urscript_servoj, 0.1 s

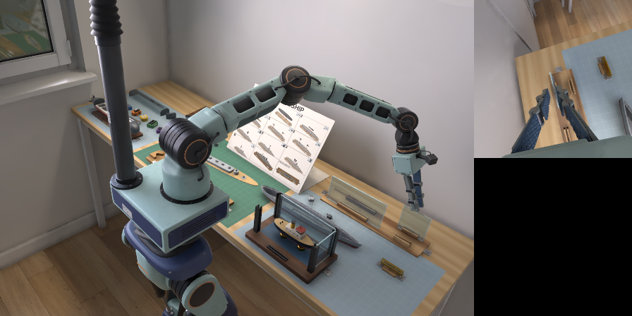R joints 5 73 -57 58 42 54 44, 617 -423 136, 5 -40 -92, -100 0 -5, 18. Torso joints 409. Base. Camera -504 -733 936, 59 59 -55, 73 -68 4
servoj([0.0838, 1.2662, -0.9926, 1.0152, 0.7287, 0.9380, 0.7757])
rq_move(222)
set_torso([0.409])
set_base([0.000, 0.000, 0.0000])

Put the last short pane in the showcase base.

servoj([0.0980, 1.2865, -0.9705, 1.0199, 0.7409, 0.9050, 0.7683])
